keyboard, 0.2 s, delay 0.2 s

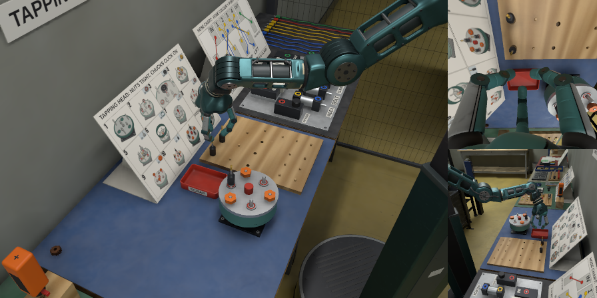R -30 720 854, 0 100 0, 57 0 -82, 31, tips 0 -23 152, 21 12 152, -21 12 153. Base. Camera 846, 0 68 73, 100 1 0

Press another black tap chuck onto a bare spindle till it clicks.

> a2 f3 w6
